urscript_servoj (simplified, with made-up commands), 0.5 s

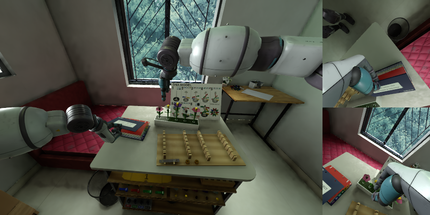R joints 139 31 -98 100 74 -79 77, 787 -17 304, -8 4 -100, 99 -10 -8, 0, tips 22 43 153, 24 73 155, 9 54 92. L joints 118 69 -97 123 -112 50 53, 723 245 134, 89 -29 -35, 40 16 90, 0, tips 22 -51 153, 27 -68 155, 9 -56 78. Torso joints 381. Base. Head 0 32. Camera 242 -1 573, 85 0 -53, 0 -100 0
right: servoj([2.4324, 0.5480, -1.7048, 1.7537, 1.3001, -1.3855, 1.3517])
right: rq_move(255)
right: set_thumb([0.022, 0.043, 0.153])
right: set_index([0.024, 0.073, 0.155])
right: set_middle([0.009, 0.054, 0.092])
left: servoj([2.0566, 1.2023, -1.6950, 2.1511, -1.9481, 0.8682, 0.9284])
left: rq_move(255)
left: set_thumb([0.022, -0.051, 0.153])
left: set_index([0.027, -0.068, 0.155])
left: set_middle([0.009, -0.056, 0.078])
set_torso([0.381])
set_base([0.000, 0.000, 0.0000])
set_head([-0.0015, 0.5590])

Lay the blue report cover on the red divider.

right: servoj([2.3642, 0.5735, -1.7860, 1.8445, 1.1137, -1.2675, 1.3876])
right: set_thumb([0.021, 0.044, 0.153])
left: servoj([2.0278, 1.1824, -1.7423, 2.1335, -2.0170, 0.8379, 0.9766])
left: set_thumb([0.027, -0.072, 0.145])
left: set_index([0.029, -0.047, 0.146])
set_base([0.000, 0.000, 0.0001])
set_head([-0.0025, 0.5617])
